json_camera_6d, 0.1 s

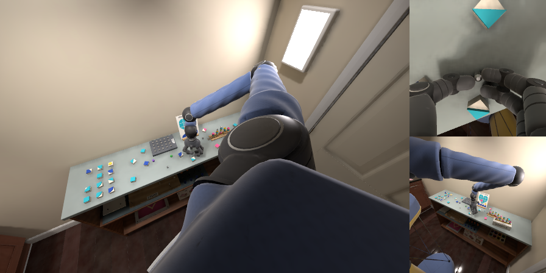R -84 131 1054, 1 66 75, 100 6 -7, 8, tips 0 -16 159, 15 15 161, -15 15 160. Base. Head -58 48. Camera 879, 0 -66 -75
{"arm": {"position": [-0.084, 0.131, 1.054], "rotation": [0.089, -0.746, 0.660, 0.996, 0.061, -0.066], "gripper": 0.008, "thumb": [0.000, -0.016, 0.159], "index": [0.015, 0.015, 0.161], "middle": [-0.015, 0.015, 0.160]}, "base": [0.000, 0.000, 0.000], "head": [-1.021, 0.837]}

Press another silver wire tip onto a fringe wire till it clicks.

{"arm": {"position": [-0.084, 0.131, 1.054], "rotation": [0.090, -0.746, 0.660, 0.996, 0.061, -0.066], "gripper": 0.002, "thumb": [0.000, -0.015, 0.159], "index": [0.015, 0.012, 0.160], "middle": [-0.015, 0.009, 0.161]}, "base": [0.000, 0.000, 0.000], "head": [-1.020, 0.837]}
